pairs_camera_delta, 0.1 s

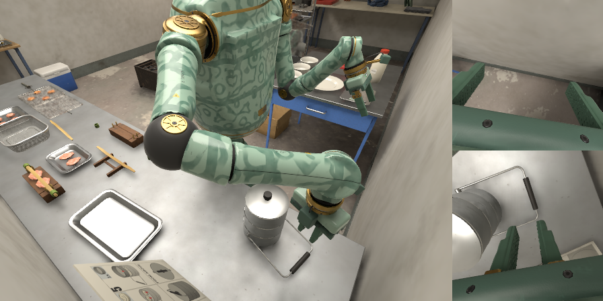R 198 196 556, 1 74 67, 56 55 -62, 26. L 504 -161 821, 48 83 29, -59 55 -59, 110. Base. Camera 699, -2 -75 -66

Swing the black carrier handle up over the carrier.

R: position x=+6 y=+47 z=+32 rotation rx=-0.4 ry=-2.0 rz=-2.2 | L: position x=+0 y=+0 z=+0 | base forward=+0 left=+0 turn_left=+0.0
